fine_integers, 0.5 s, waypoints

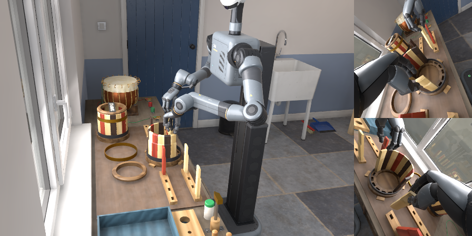R 354 -148 241, 1 0 -100, 89 46 1, 5, tips 17 37 123, 25 59 124, 6 59 124, -14 43 57. L 398 90 227, 0 -1 -100, -39 92 -1, 26, tips 17 -26 123, 25 -68 125, 6 -68 124, -13 -40 67. Base. Camera 794 1619 980, -24 -89 -40, -97 25 3
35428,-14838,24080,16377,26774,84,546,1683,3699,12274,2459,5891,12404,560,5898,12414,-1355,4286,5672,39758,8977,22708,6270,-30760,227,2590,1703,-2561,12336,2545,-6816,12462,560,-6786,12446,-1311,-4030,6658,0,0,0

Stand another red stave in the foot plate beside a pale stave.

37666,-8362,23945,6107,30761,447,0,2259,7097,10471,2357,4077,11604,560,4095,11424,-1347,4295,5674,43477,14427,22767,15050,-27580,77,2603,1716,-2571,12338,2573,-6855,12464,560,-6763,12442,-1327,-4076,6625,-5,0,-1
